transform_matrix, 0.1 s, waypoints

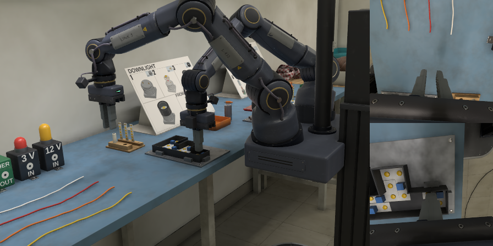R 286 262 41, 0 0 -100, -100 0 0, 0. L 437 502 162, -1 0 -100, 100 -1 -1, 18. Base. Camera -488 1276 486, 61 -75 -27, -78 -62 -6
right matrix: -0.003 -1.000 -0.004 0.286 -1.000 0.003 -0.001 0.262 0.001 0.004 -1.000 0.041; gripper: 0.000
left matrix: 0.007 1.000 -0.007 0.437 1.000 -0.007 -0.004 0.502 -0.004 -0.007 -1.000 0.162; gripper: 0.018
base: 0.000 0.000 0.000

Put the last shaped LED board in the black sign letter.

right matrix: -0.004 -1.000 -0.002 0.286 -1.000 0.004 -0.002 0.259 0.002 0.002 -1.000 0.082
left matrix: -0.004 1.000 -0.006 0.436 1.000 0.004 0.001 0.523 0.001 -0.006 -1.000 0.161; gripper: 0.019
base: 0.000 0.001 0.000
